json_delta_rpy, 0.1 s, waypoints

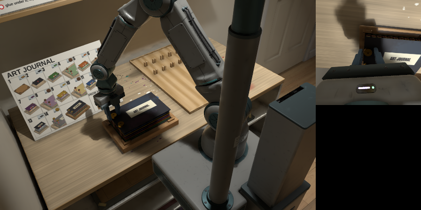R 449 219 101, -1 -1 -100, 18 -98 0, 33. Base. Camera -355 493 863, 64 -39 -66, -56 -83 -5

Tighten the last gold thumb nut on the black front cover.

{"arm": {"position": {"x": -1.2, "y": 0.7, "z": -0.5}, "rotation": {"roll": 0.0, "pitch": 0.0, "yaw": -33.9}, "grip": 0.00}, "base": {"forward": 0.0, "left": 0.1, "turn_left": 0.0}}
